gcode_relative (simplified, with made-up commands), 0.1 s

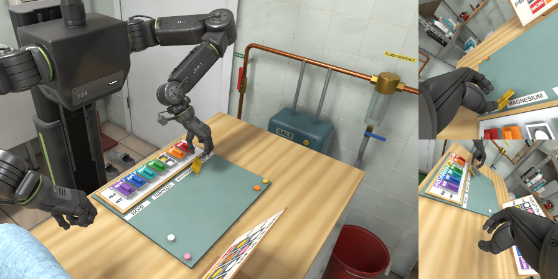R 465 -346 128, 0 0 -100, 50 87 0, 23, tips 13 21 105, 20 57 106, 6 57 105, -8 33 55, -18 33 50. L 460 86 69, -1 0 -100, -95 -32 1, 23, tips 12 -21 105, 20 -57 106, 6 -57 106, -8 -34 55, -19 -34 49. Base. Camera 967 -589 699, -47 68 -57, 80 60 5

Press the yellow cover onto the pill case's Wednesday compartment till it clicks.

T1 G91 G1 X0.0 Y0.0 Z0.0 A0.0 B0.0 C0.0 S23.8
T2 G91 G1 X0.0 Y0.0 Z0.0 A0.0 B0.0 C0.0 S23.3
